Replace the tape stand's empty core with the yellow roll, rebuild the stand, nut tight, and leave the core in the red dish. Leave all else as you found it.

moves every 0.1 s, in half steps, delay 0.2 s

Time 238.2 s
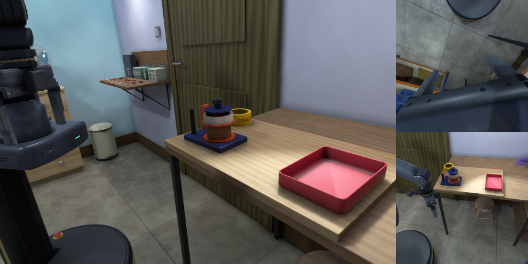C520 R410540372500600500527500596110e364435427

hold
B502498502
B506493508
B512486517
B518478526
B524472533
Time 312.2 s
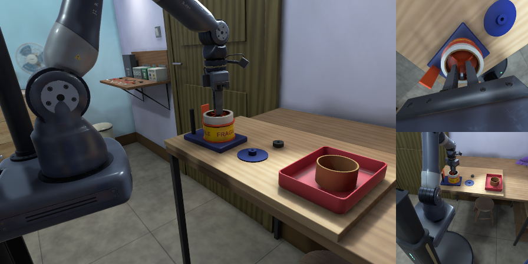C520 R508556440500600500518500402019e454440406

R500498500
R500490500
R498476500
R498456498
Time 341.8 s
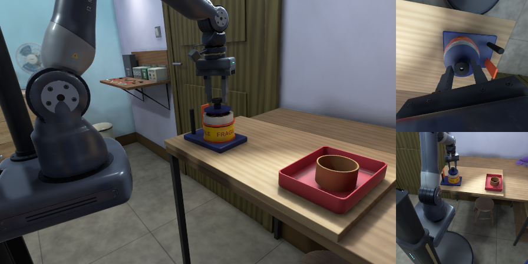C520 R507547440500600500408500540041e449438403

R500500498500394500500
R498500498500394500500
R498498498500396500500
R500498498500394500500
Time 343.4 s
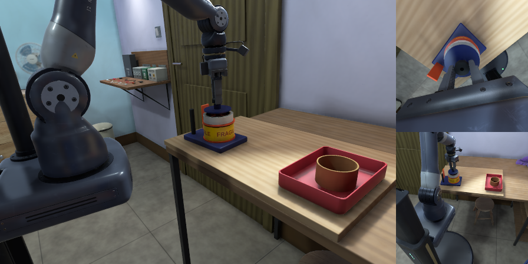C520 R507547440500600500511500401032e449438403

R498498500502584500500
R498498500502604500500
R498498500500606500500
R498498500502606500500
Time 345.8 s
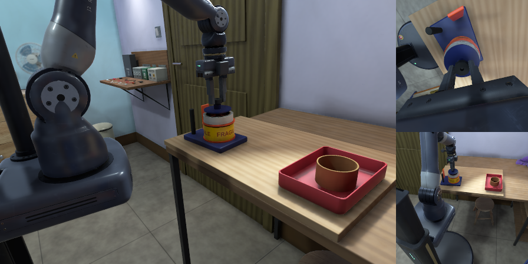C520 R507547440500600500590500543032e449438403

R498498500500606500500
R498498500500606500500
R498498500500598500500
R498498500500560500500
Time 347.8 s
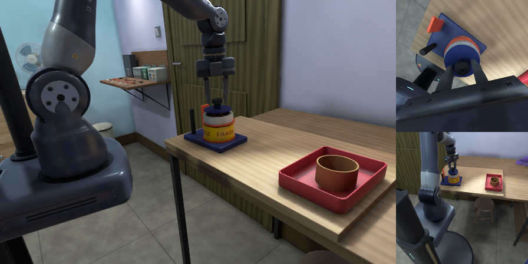C520 R507547440500600500600500509042e449438403

R498500498500394500500
R498498498500396500500
R500498498500394500500
R500500500500394500500
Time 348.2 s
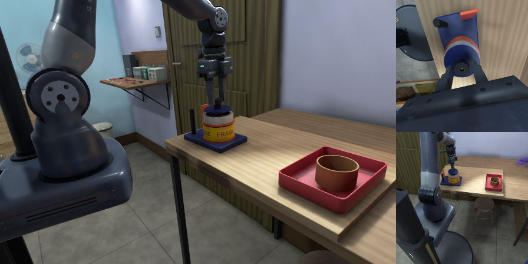C520 R507548440500600500563500578042e449438403

R498500500500396500500
R498498498500396500500
R500498498500396500500
R500498498500394500500
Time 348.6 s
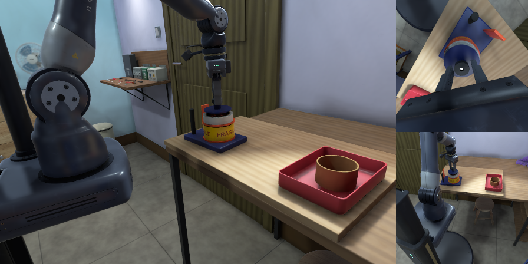C520 R507547440500600500478500598042e449438403

R498500498500394500500
R498500498500394500500
R500500500500396500500
R500498500500396500500
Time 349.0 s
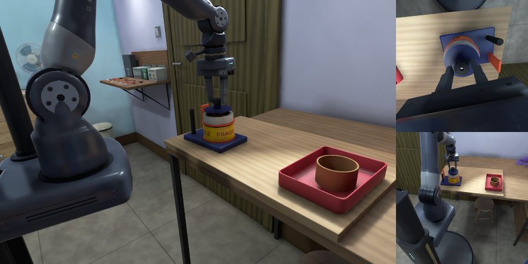C520 R507547440500600500415500552042e449438403

R498498498500396500500
R498498498500402500460
R498500498500438500500
hold
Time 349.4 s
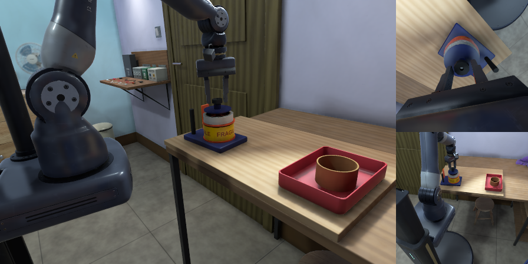C520 R507547440500600500401500485042e450438403

R498500498
R498500498500508500500
R498500498500542500500
R498502498500580500500
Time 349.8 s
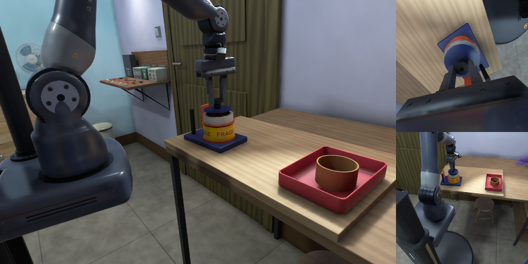C520 R507547440500600500409500459029e450438403

R498502498500596500500
R498504498500600500500
R498506498500600500500
R498508498500600500500
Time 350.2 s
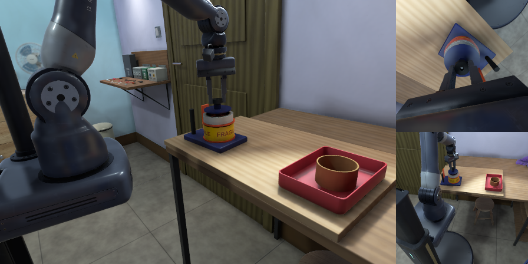C520 R507547440500600500400500508029e450438403

R498510498500602500500
R498512498500600500500
R498512498500602500500
R496512499500602500500
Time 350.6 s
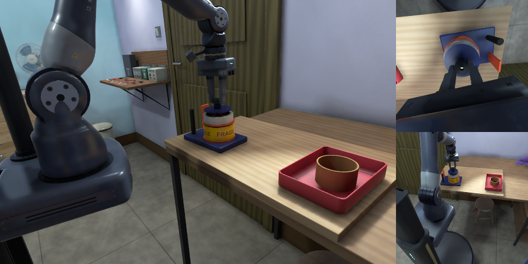C520 R507547440500600500433500574029e450438403

R496512499500600500500
R496512499500600500500
R496512499500600500500
R498512500500594500500
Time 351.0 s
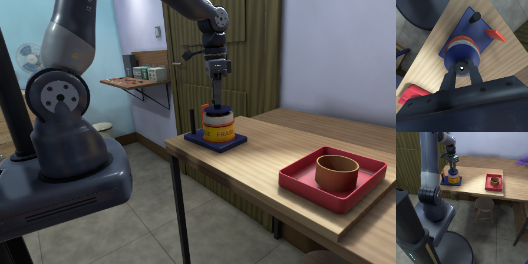C520 R508547440500600500513500599029e450438403

R498512500500560500500
hold
hold
hold
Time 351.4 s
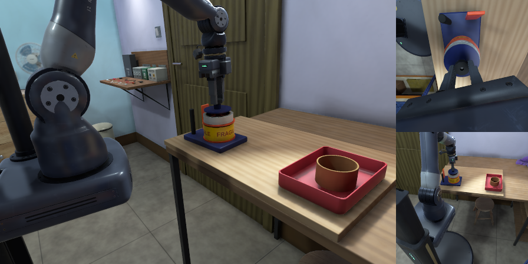C520 R508548440500600500562500579029e450438403

R498512500502538500500
R498510500502576500500
R498510500502586500500
R498510502502588500500
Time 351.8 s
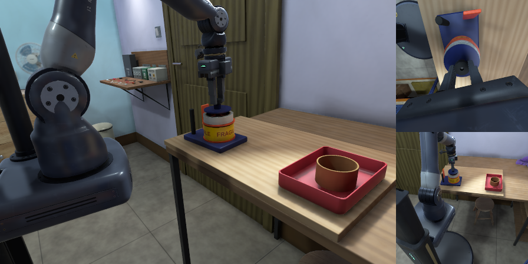C520 R507548440500600500571500570029e450438403

R498510502502588500500
R498510502502584500500
R498510500502554500500
R498510500502520500500
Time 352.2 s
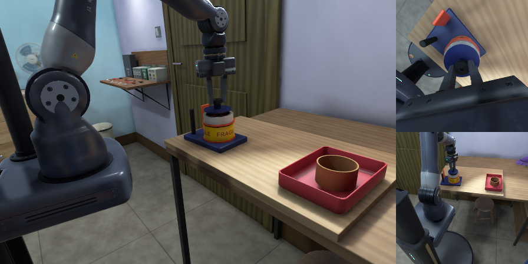C520 R507548440500600499600500505029e450438403

hold
hold
R498510502502546500500
R498510502502580500500
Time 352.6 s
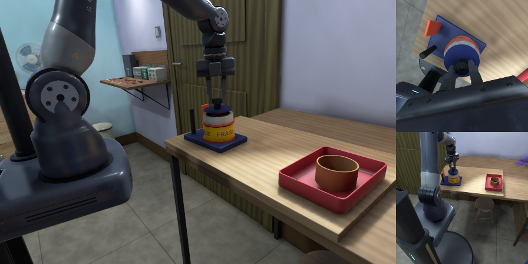C520 R507548440500600500599500490029e450438403

R498510500500560500500
R498510500500526500500
hold
hold
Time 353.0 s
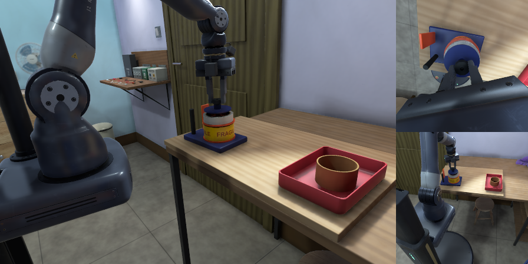C520 R507548440500600500590500457029e450438403

R498504500500504500500
R498498500500500500517
hold
R500498500
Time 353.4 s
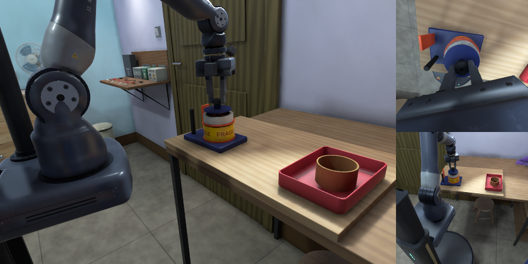C520 R507548440500600500589500455030e449438403

hold
R500496500500500500540
R498480498500500500540
R498458498502500500540
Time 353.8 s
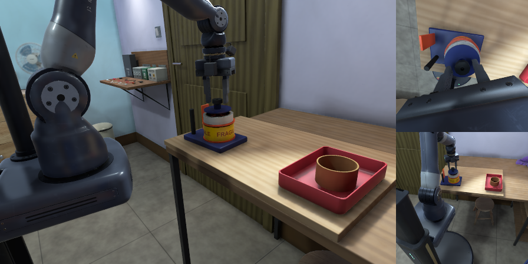C520 R507547440500600500589500455046e449438403

R498430498502500500540
R500412498500500500537
R498424498
R498448500
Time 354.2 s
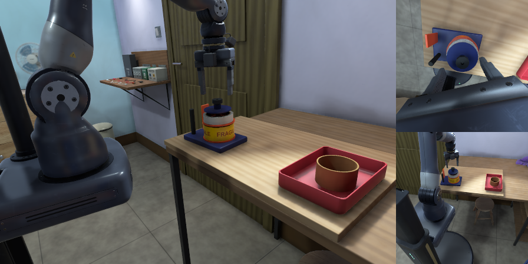C520 R507538440500600500589500455082e445436400

R500474500
R500492498
hold
hold
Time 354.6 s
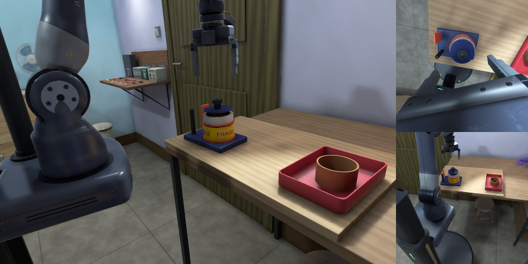C520 R507526440500600500589500455110e441434398

hold
hold
R500502498
hold
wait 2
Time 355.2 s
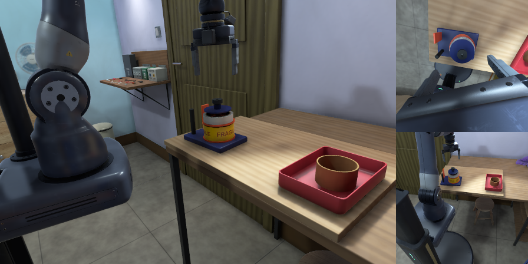C520 R507526440500600500589500455110e441434398

hold
hold
hold
hold
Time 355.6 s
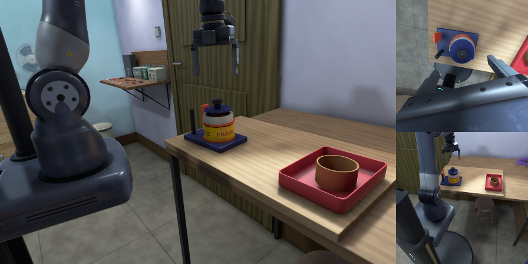C520 R507526440500600500589500455110e441434398

hold
hold
hold
hold
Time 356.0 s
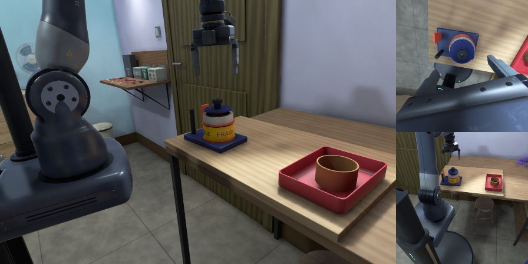C520 R507526440500600500589500455110e441434398

done
